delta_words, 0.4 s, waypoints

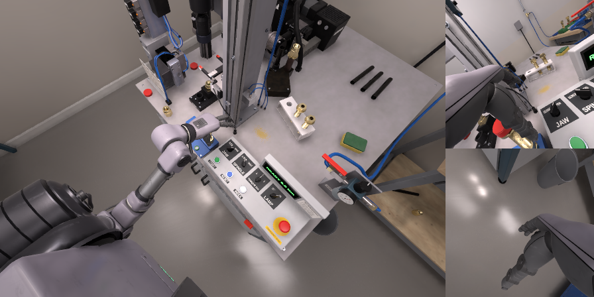R 221 1046 -438, -28 71 -64, 51 68 53, 96, tips 15 -12 123, 26 106 124, 5 106 125, -16 106 122, -40 102 103. L -12 628 314, 36 91 20, -71 40 -58, 96, tips 15 13 123, 26 -105 124, 5 -106 126, -11 -40 67, -27 -38 60. Base. Head 40 68. Camera 1635, 0 93 37, 100 0 0

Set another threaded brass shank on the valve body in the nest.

Rt500500500i500500500m500500500r500500500l500500500 L right 0t500499500i500500500m500500500r500500499l500500499 B517488481 E499500
